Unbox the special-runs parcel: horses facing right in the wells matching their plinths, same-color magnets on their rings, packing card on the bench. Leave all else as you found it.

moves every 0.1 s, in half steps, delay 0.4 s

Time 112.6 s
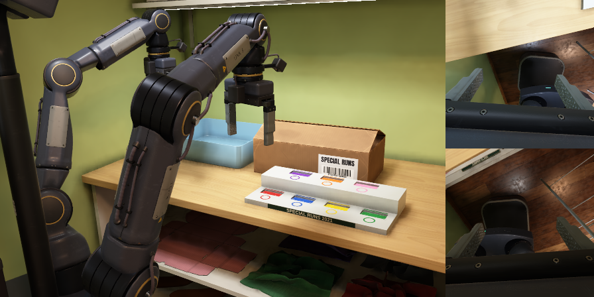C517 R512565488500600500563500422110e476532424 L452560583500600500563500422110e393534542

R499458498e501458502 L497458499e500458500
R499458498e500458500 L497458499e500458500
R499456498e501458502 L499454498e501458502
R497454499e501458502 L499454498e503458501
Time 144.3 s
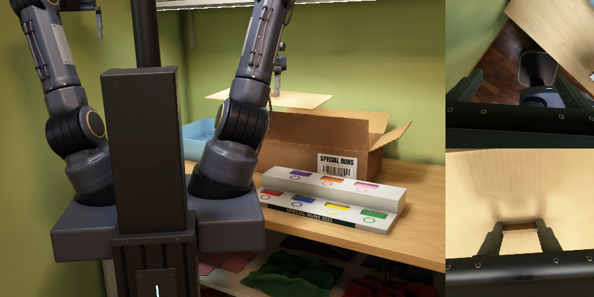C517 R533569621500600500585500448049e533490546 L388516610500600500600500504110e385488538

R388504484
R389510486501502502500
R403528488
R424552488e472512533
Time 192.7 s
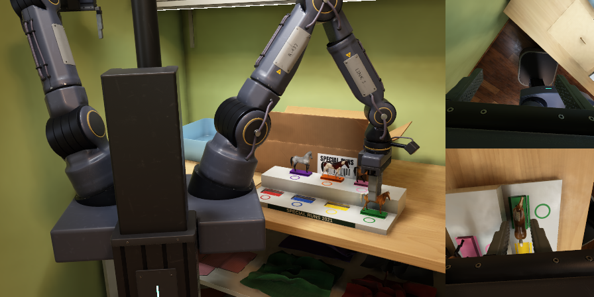C517 R597621527500600501444501417031e557497530 L389516610500600500600500504110e385488538

R503408557
R504422577
R503440591
R503450600500498500500
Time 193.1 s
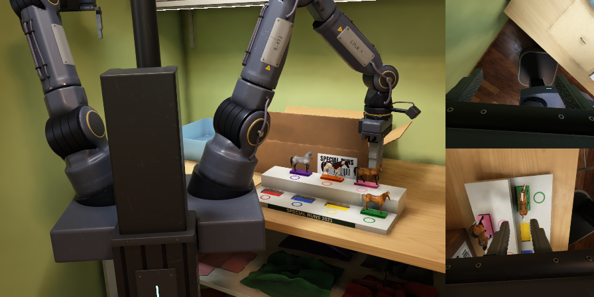C517 R597596531501600501444501417031e539486518 L388516610500600500600500504110e385488538

R505462604
R504470606501498502500
R504478606501496502500
R504484611
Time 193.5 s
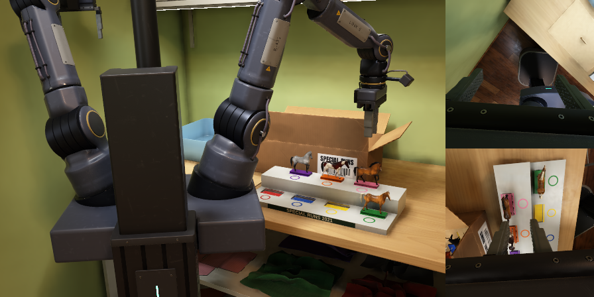C517 R597583547501600501444501417031e536485515 L388516610500600500600500504110e385488538

R505494608500498500500e535526558
R504500611e538530564
R505512604500498500500
R503524605
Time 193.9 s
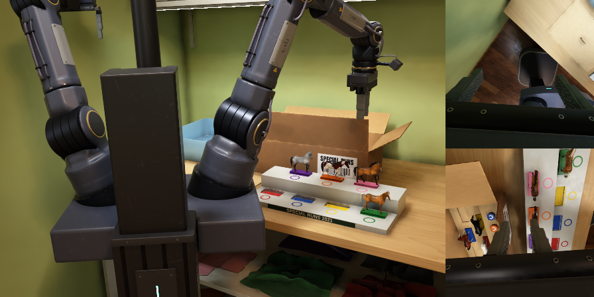C517 R598577570500600500446500416031e542487523 L388516610500600500600500504110e385488538

R503544596
R503562587503498501500
R500580565
R502592546
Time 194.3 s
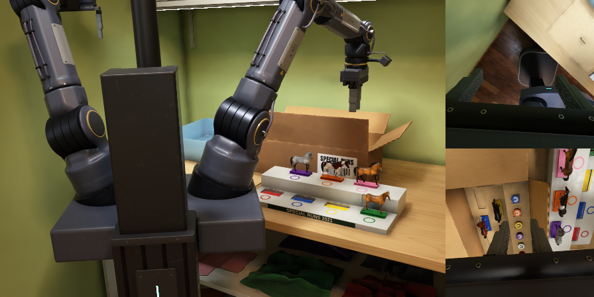C517 R599579594500600499447499415031e549493537 L388516610500600500600500504110e385488538

R501594527
R499584512
R498548501
R499516498
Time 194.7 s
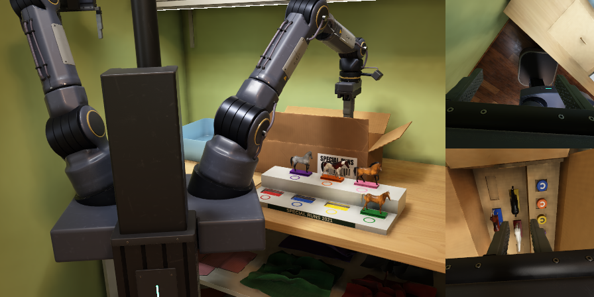C517 R600596612499600500448499415031e556506555 L388516610500600500600500504110e385488538

hold
hold
hold
hold
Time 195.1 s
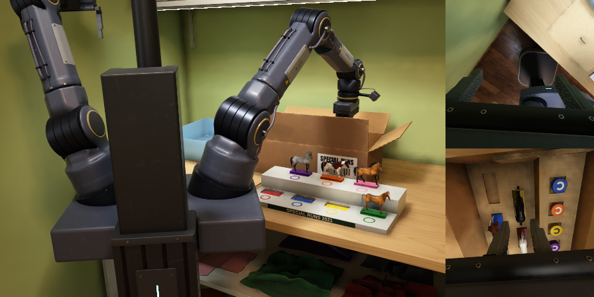C517 R600608614499600500448500415031e558511559 L388516610500600500600500504110e385488538

R498524496499500498505
R500552496
R500570496
R500566496
R499552498
R497538499
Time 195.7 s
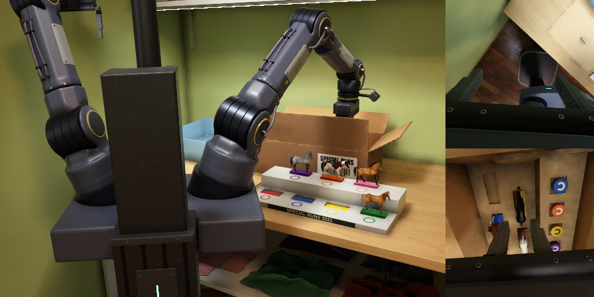C517 R600609614500600500448500415031e558512560 L388516610500600500600500504110e385488538

R497520499
hold
hold
hold
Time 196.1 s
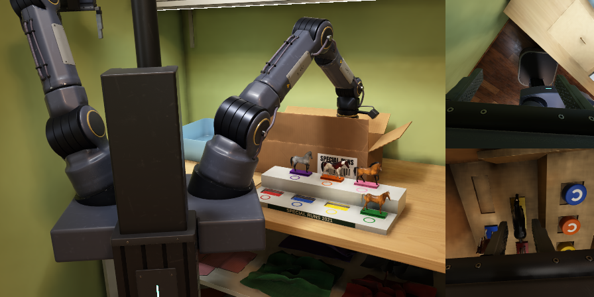C517 R600623613500600500448500415036e560518564 L388516610500600500600500504110e385488538

hold
R499498498500500500477
hold
hold
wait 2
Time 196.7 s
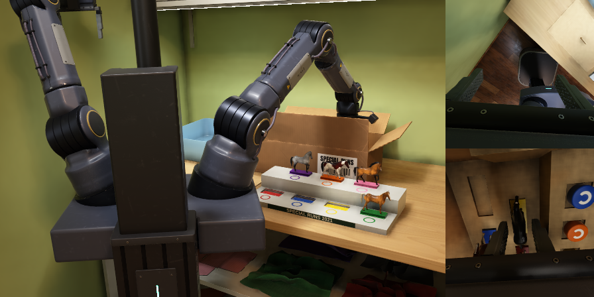C517 R600626613500600500448500415036e561520565 L388516610500600500600500504110e385488538

hold
R499482498500500500493
R499454498500500500504
R499422498
R499400498
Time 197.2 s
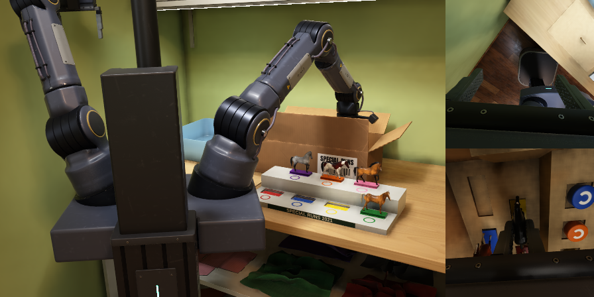C517 R600626613500600500448500415018e561520565 L388516610500600500600500504110e385488538

R499388498
R499382498e482460466
R495384496
R496386488
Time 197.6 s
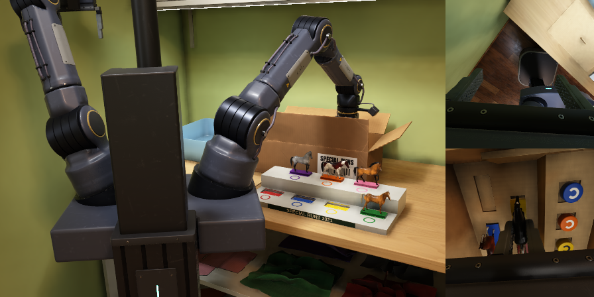C517 R600618613500600500448500415018e559515562 L389516610500600500600500504110e385488538

R491390478
R483398459
R476416433
R470436412500502500500
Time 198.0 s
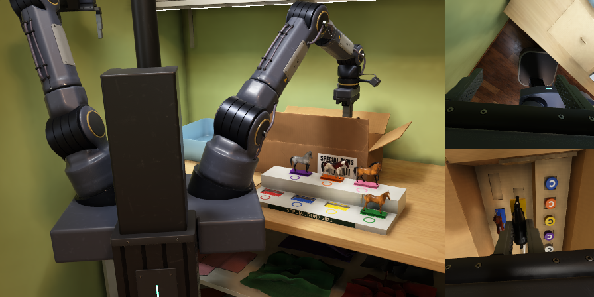C517 R600593613500600500448500415018e555506555 L388516610500600500600500504110e385488538

R463462400
R460482394500502500500
R461494392498502501500
R460498390498502501500
